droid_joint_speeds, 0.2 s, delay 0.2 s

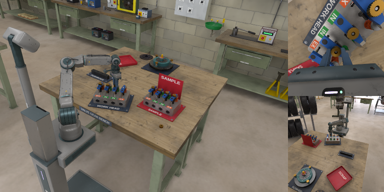R joints -51 56 -90 94 57 87 160, 569 10 1132, 0 0 -100, 38 92 0, 29. Torso joints 590. Base. Camera -642 -957 2050, 73 41 -55, 53 -85 6

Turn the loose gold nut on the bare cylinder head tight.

[0.03, -0.26, 0.27, -0.01, -0.25, -0.22, -1.73, 0.65, 0.001, 0.000, 0.000, 0.00]
